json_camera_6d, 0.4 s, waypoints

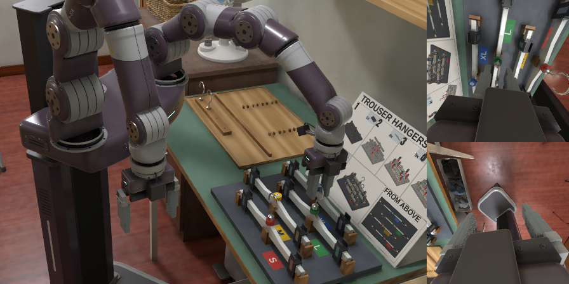R -134 156 1090, -6 84 54, -86 23 -46, 94. L 260 123 1307, -6 85 53, -93 14 -34, 28. Base. Camera 931, 6 -84 -53
{"right": {"position": [-0.134, 0.156, 1.090], "rotation": [0.515, 0.486, -0.706, -0.855, 0.235, -0.462], "gripper": 0.094}, "left": {"position": [0.260, 0.123, 1.307], "rotation": [0.363, 0.514, -0.777, -0.930, 0.145, -0.339], "gripper": 0.028}, "base": [0.000, 0.000, 0.000]}

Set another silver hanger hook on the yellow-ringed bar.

{"right": {"position": [-0.134, 0.156, 1.090], "rotation": [0.515, 0.485, -0.706, -0.855, 0.234, -0.462], "gripper": 0.094}, "left": {"position": [0.257, 0.063, 1.287], "rotation": [0.364, 0.515, -0.776, -0.929, 0.145, -0.340], "gripper": 0.027}, "base": [0.000, 0.000, 0.000]}
